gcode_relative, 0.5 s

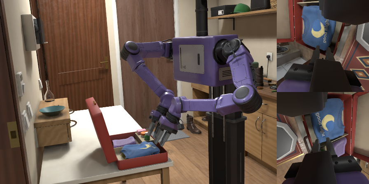R 371 -40 93, 51 0 -86, 84 -22 50, 24. L 400 69 93, 45 -24 -86, -84 22 -50, 23. Base. Camera 1125 1207 619, -47 -86 -20, -87 49 -7

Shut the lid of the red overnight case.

T1 G91 G1 X-0.5 Y-6.7 Z48.0 A-1.0 B2.0 C-0.7 S27.6
T2 G91 G1 X-6.3 Y24.6 Z36.6 A1.7 B2.7 C0.1 S36.0
